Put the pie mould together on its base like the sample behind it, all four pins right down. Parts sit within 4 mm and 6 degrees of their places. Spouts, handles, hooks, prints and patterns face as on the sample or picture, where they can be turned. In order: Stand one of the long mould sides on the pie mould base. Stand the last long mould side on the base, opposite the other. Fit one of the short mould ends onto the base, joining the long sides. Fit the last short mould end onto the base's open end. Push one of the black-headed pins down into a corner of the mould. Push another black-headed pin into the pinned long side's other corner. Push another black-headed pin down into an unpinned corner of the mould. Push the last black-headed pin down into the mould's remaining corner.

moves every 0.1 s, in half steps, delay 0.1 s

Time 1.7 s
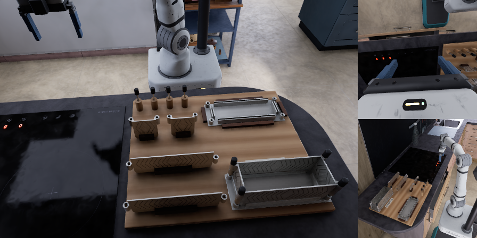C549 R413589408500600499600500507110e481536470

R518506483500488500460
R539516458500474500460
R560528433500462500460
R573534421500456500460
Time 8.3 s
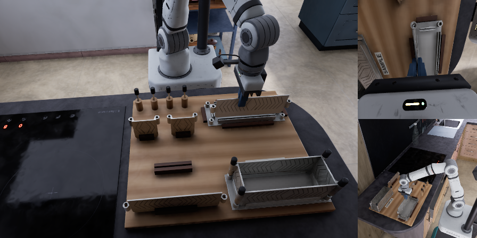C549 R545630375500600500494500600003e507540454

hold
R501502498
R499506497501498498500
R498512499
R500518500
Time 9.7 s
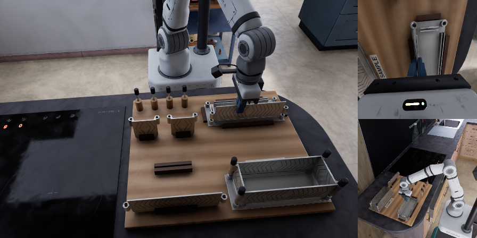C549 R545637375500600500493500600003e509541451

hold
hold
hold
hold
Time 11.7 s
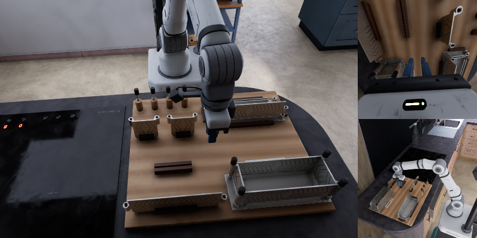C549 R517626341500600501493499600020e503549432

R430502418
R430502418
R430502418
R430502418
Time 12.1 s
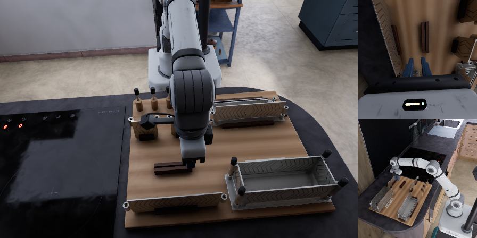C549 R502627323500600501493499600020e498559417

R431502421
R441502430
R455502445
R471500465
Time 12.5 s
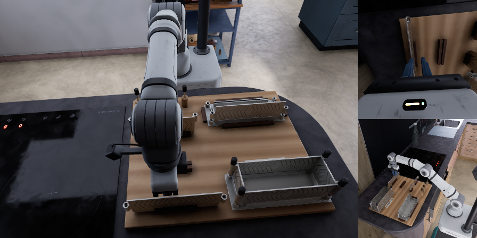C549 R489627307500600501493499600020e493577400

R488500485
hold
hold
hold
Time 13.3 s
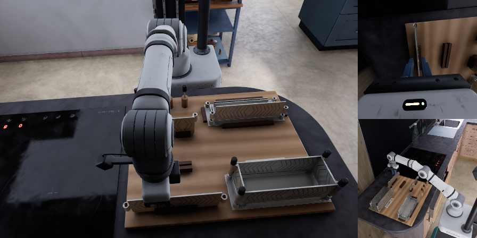C549 R486629304500600500493500600020e491585395

R500540500498500499500
R500534500
R499524502
R500514500
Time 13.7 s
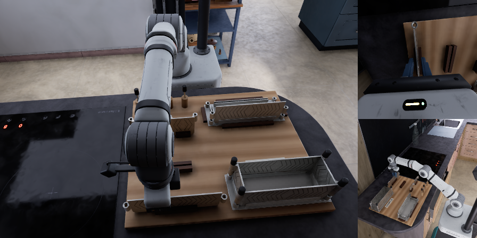C549 R486636304500600499493501600020e491582396

hold
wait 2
R499498502500500500480
hold
hold
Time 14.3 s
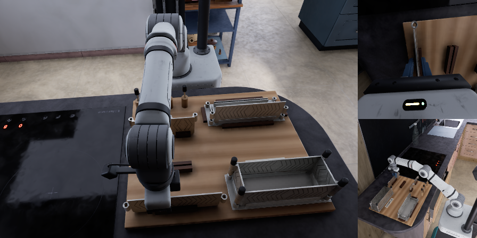C549 R486637304500600499493501600020e491582397

R500500500
hold
hold
hold
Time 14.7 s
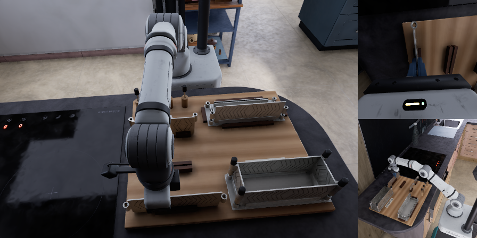C549 R486637304500600500493500600003e491582397

hold
R501494498
R501486498
R501466498
R501442498
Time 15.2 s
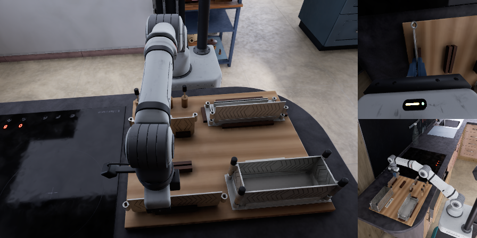C549 R486636304500600500493500600003e491583396

R502430501
R503432505
R511430518
R525422538
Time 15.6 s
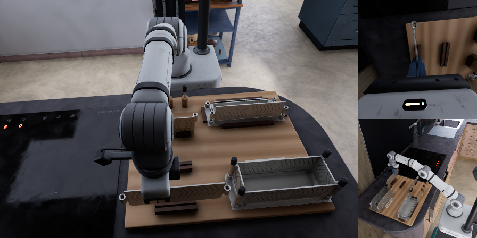C549 R487623304500600499493501600003e491584395

R541422560
R550442578
R552468585
R554488585
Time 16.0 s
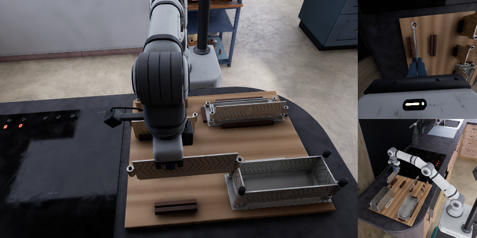C549 R494609315500600499493501600003e494568407

R555496583
R557498584
R557498584
R554500585
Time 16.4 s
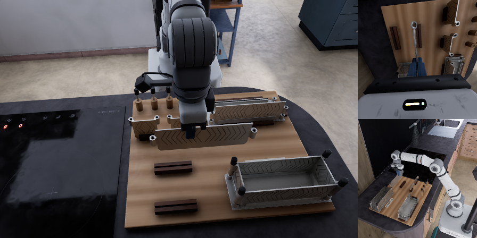C549 R505608333500600499493501600003e498552426

R555500583
R555498583
R555498583
R555498583
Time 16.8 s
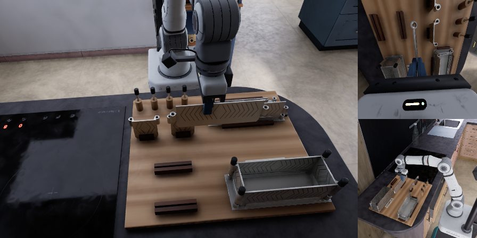C549 R517608352500600499493501600003e501543443

R555502583
R555510583
R555524583
R555542583
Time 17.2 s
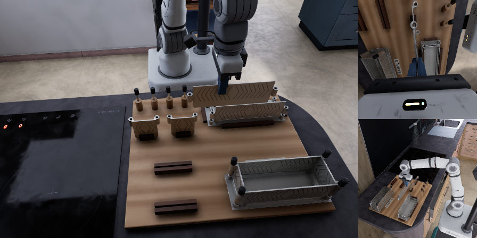C549 R528609370500600499493501600003e501538458

R555554583
R553558581
R544556569
R532554551
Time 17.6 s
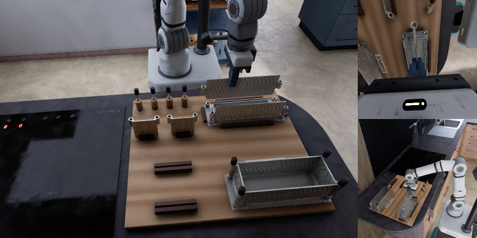C549 R540620387500600499493501600003e501536468

R520546530
R509530511
R501514503
hold
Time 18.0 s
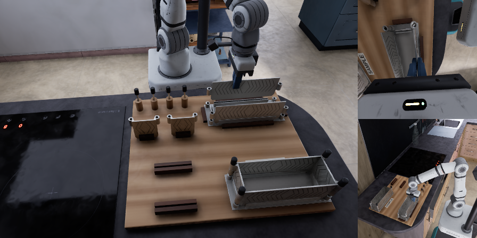C549 R544630395500600500493500600003e501536469

hold
hold
R500502500
R500506500
R500512500502500501500
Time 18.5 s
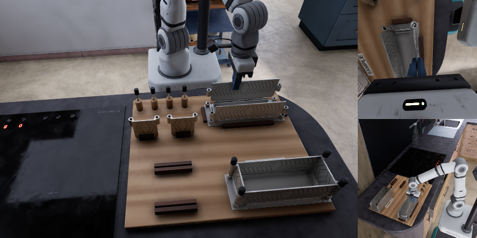C549 R544631395500600500493500600003e501536469

R500516500
R500520500
R500522500
R500520500
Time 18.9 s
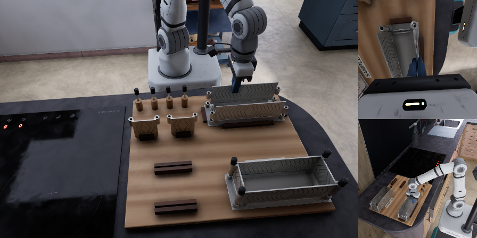C549 R544634395500600500494500600003e502536467

R500516500
hold
hold
hold
R500502500500500500517
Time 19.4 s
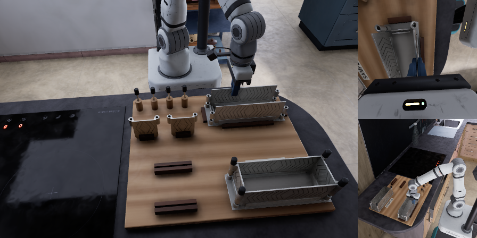C549 R544637395500600500494500600003e503536466

hold
hold
hold
hold
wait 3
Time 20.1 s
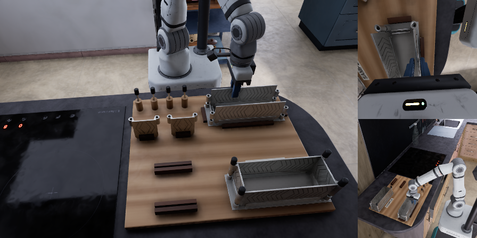C549 R544637395500600500493500600019e503536466

R500496500
R500484500
R498470499
R496452499
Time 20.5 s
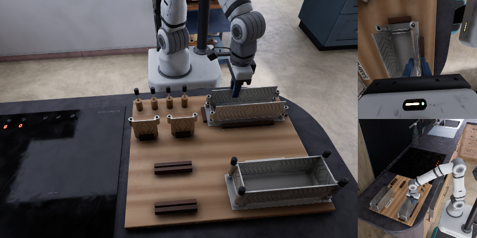C549 R544636395500600500493500600020e503536466

R491444495
R469458479
R442482460
R421498445
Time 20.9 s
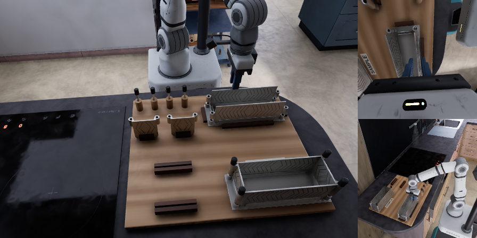C549 R541626393500600500493500600020e500536469

R409504436
R405504437
R404504434
R404502434
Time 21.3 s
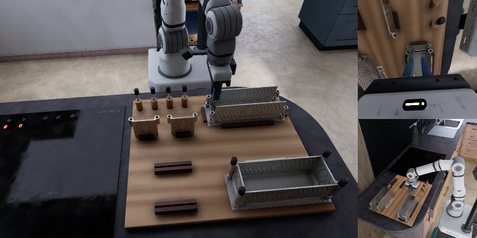C549 R523626380501600501494499600020e499537463

R407504436
R421504446
R442504460
R467502479
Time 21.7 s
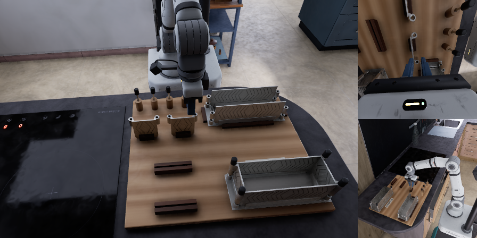C549 R505627367501600501493499600020e496539454

R488500492
hold
hold
hold
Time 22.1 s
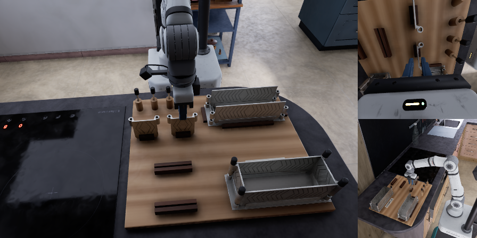C549 R500627364500600500493500600020e496540451

R501512503
R501524503
R500536500
R500542500499500502500
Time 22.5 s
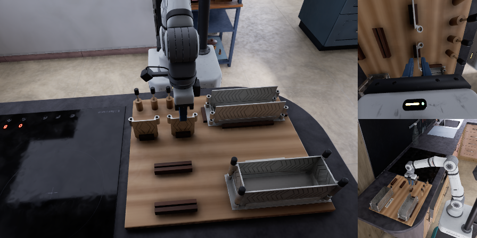C549 R501630364500600500493500600020e496540451

R500536500
R500526500
R500514500
hold
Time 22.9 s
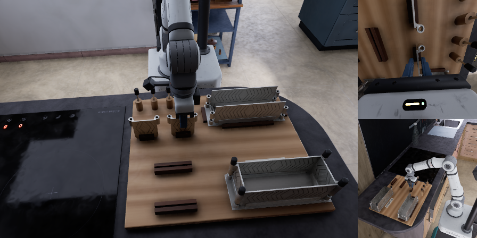C549 R501637364499600500494500600020e496541448

hold
hold
R499498502500500500480
hold
R500500500
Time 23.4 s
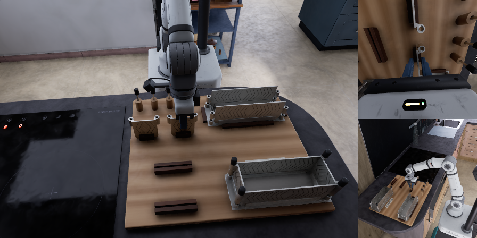C549 R501638364499600500493500600020e496541448

hold
hold
hold
R499494502
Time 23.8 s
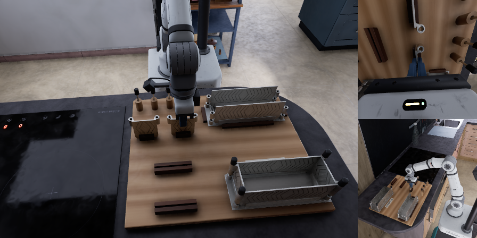C549 R501638364499600500494500600002e496541448

R499482502
R502462501500502500500
R506438502500504500500
R523424508500512500500
